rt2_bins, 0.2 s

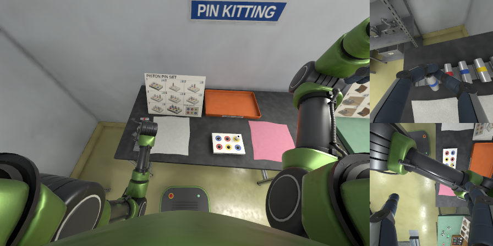R 235 -344 1501, 0 0 -100, 100 0 0, 126, tips 0 -75 146, 12 74 147, -12 74 147. L 460 309 959, -2 69 -73, 94 -24 -25, 2, tips 0 11 143, 12 4 142, -12 -19 147. Base. Head 0 57. Camera 103 -1 1655, 54 0 -84, 0 -100 0

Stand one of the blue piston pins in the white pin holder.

0 128 128 128 128 128 128 0 128 128 128 128 128 128 128 128 128 133 121 128 129 128 122 255 128 128 128 128 128 128 128 128 128 128 128 128 128 128
